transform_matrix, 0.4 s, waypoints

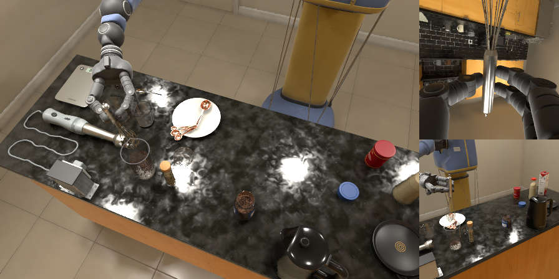R 1088 -482 396, 85 49 -16, -50 87 0, 14, tips 0 -19 176, 15 17 178, -15 18 178. Camera 1410 -53 1032, -46 -22 -86, -37 93 -4
matrix: -0.134 -0.501 0.855 1.088 -0.079 0.865 0.495 -0.482 -0.988 -0.001 -0.156 0.396; gripper: 0.014; thumb: 0.000 -0.019 0.176; index: 0.015 0.017 0.178; middle: -0.015 0.018 0.178

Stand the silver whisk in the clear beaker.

matrix: -0.135 -0.501 0.855 1.088 -0.079 0.865 0.495 -0.482 -0.988 -0.001 -0.156 0.356; gripper: 0.001; thumb: 0.000 0.002 0.167; index: 0.015 -0.001 0.170; middle: -0.015 0.000 0.171
